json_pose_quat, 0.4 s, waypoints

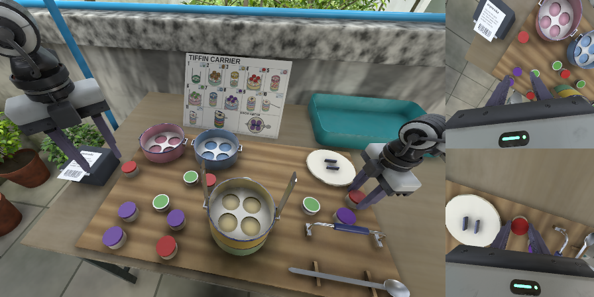R 477 -358 43, 0 0 -100, -99 -11 0, 46. L 397 317 224, 0 0 -100, 67 -74 0, 55. Base. Camera 150 9 548, 69 8 -72, 11 -99 0
{"right": {"position": [0.477, -0.358, 0.043], "rotation": [0.000, -0.745, 0.667, -0.002], "gripper": 0.046}, "left": {"position": [0.397, 0.317, 0.224], "rotation": [0.001, 0.934, 0.358, 0.002], "gripper": 0.055}, "base": [0.000, 0.000, 0.000]}

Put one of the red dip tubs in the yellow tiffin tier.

{"right": {"position": [0.477, -0.337, 0.086], "rotation": [0.001, -0.745, 0.667, -0.002], "gripper": 0.042}, "left": {"position": [0.397, 0.317, 0.223]}}
